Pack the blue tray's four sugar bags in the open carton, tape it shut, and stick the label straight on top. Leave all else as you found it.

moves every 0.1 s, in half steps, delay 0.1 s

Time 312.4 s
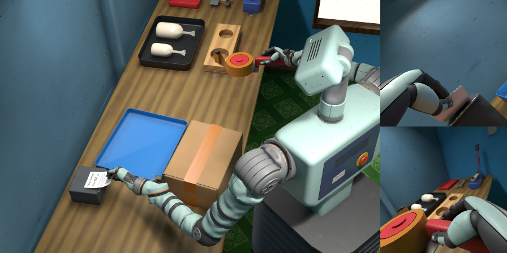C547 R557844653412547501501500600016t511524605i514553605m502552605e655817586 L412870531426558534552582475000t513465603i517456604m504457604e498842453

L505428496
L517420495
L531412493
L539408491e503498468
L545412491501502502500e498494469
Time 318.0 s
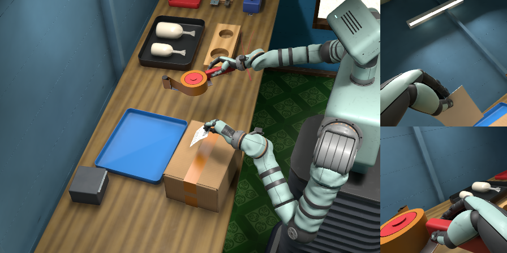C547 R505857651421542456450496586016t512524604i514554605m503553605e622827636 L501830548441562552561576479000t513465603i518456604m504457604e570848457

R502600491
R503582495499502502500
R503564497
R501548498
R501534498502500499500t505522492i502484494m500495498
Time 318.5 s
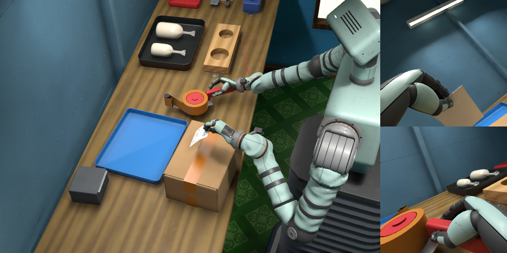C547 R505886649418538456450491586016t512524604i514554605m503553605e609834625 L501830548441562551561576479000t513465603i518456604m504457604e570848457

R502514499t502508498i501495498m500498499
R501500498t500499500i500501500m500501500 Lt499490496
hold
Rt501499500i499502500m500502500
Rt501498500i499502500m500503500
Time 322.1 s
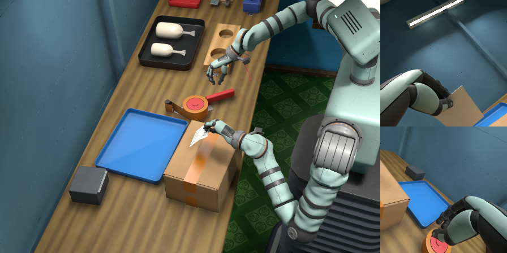C547 R510841619488596475401488499009t513529604i518550606m503551605e606784654 L501830547441562552561576479000t513465603i518456604m504457604e570848456

R511482464527456507500
R511482464527456509500
R511482466526456511500
R511482466526456511500
R512484468527456513500 Lt500491496
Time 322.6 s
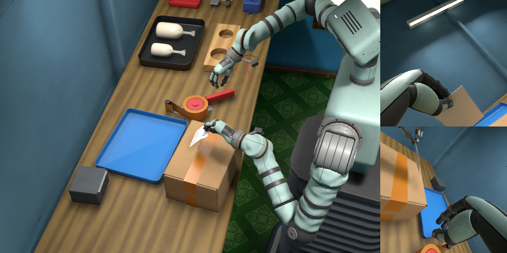C547 R513837610486599496412485455009t513529604i518550606m503551605e604780653 L501830547441562552561576479000t513465603i518456604m504457604e570848456

R512484468527458515500
R512482468525458516500
R512484470525458516500e494486500
R513486471528460517500
R513484471528460519500
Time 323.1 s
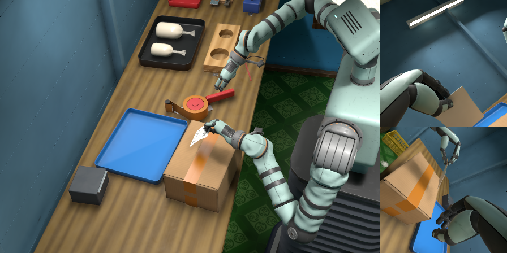C547 R515834602469594512440491421009t513529604i518550606m503551605e602778653 L501831547441562552561576479000t513465603i518457604m504457604e570848457

R511484472526462518500
R508490483515478510500
hold
R501498498500498500500
hold
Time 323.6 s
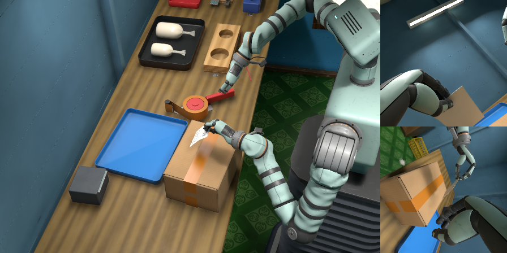C547 R516831598457588518459499409009t513529604i518550606m503551605e601776653 L501830547441562552561576479000t513465603i518457604m504457604e570848457

hold
hold
hold
R489508484t500502500i500498500m500499500 L489516499
R477518471t501511497i500492498m500496499 L477536500498500501500
R472522466t500503499i500497499m500499499 L479540500
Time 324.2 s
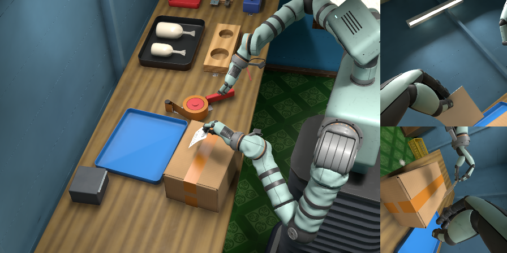C547 R515833596457588518459498409008t513529604i518550606m503550605e600777652 L500833548441562551561576479000t513465603i518457604m504457604e570848456

R472522466t501512496i499492497m500496498 L485534500498500501500
R474522468t499496502i500502501m500499501 L496528499
R476520467t500504499i500497499m500498500 L505524496
R476520467t500498501i501500500m500501501 L515526494
R474520468t500497501i500502501 L523528492e526500491
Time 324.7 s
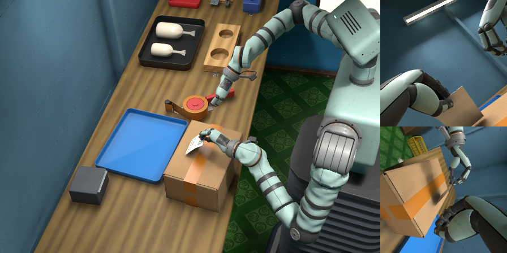C547 R507840587457589518459498409000t513535603i518545604m503547605e590784647 L497843547440562550561576478000t513465603i518457604m504457604e572849457

R474522466i500503501 L524528489498502501500
R476520467 L522526490
R486512481 L515516494
hold
R502496499 L502498499
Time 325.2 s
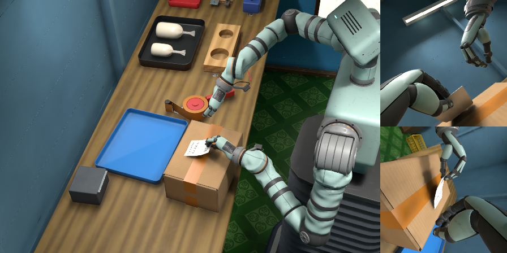C547 R501845581457588518459499409003t513532604i518548605m503548605e582790640 L502849546441563551561576477000t513465603i518457604m504457604e579849454

R502496499500498500500
hold
hold
R488506472 L507508496499502502500
R473514447 L513518494497504503500
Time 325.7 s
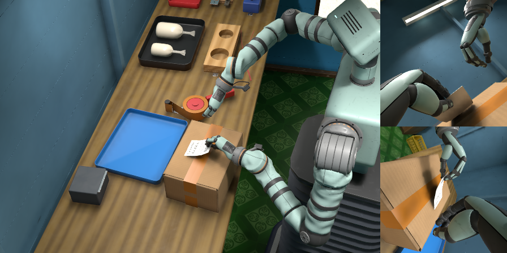C547 R500845580457588517460499408003t513532604i518548605m503548605e582790640 L502850546441563551560576476000t513465603i518457604m504457604e579849454

R468516438 L513522494495504504500
R468516438 L511522495495504504500
R471516440 L511524495495504504500
R474518439 L511524495495504504500
R479522439 L510514497
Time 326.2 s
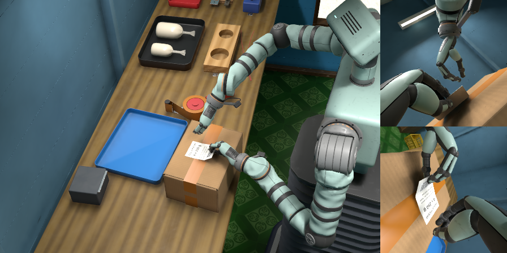C547 R491851563457589517460499408003t513532604i518548605m503548605e571795627 L505857544440563550557577470000t513465603i518457604m504457604e583849453

R482524443
R487524454
R494522471
R498520486
R501518498 Lt500492498i500506498m500503499
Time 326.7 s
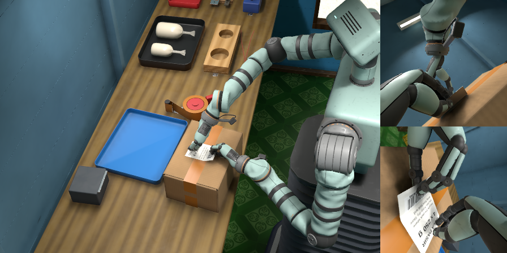C547 R487858551457589517460499408003t513532604i518548605m503548605e565801615 L506858544440563550556577470000t513466603i518457604m504457604e584849453

R502510499 Lt500497499i500502499m500501499
Lt500501500i500499500m500499500
Li500498500m500499500
Ri501502501 Lt500502500i500498500m500498500
Lt500502500i500497500m500497500
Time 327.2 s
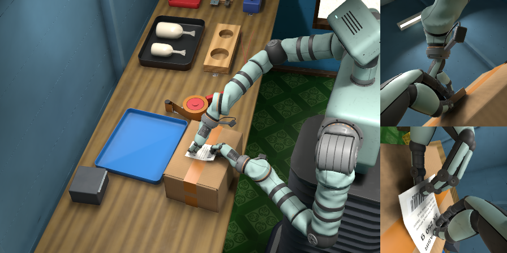C547 R486860551456588517460498408003t513532604i517546604m503548605e565803613 L506858544440563550556577470000t513467604i518456604m504456604e584849453

Ri501503501 Lt500504500i500496500m500496500
Lt500504500
Ri501504501 Lt500504499
Ri501504502
Lt500503500
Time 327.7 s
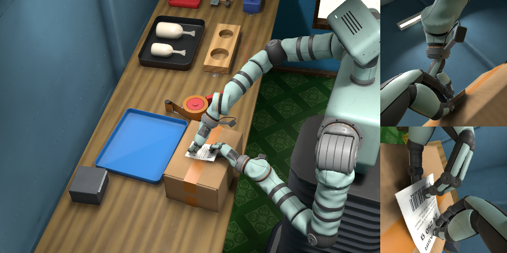C547 R486860551456588517460498408003t513532605i518546604m503548605e565803613 L506858544440563550556577470007t513471603i518452604m504452604e584849453

Ri501504502
Ri501505502
hold
Lt500499500
Ri501506501 Li500498500m500497500
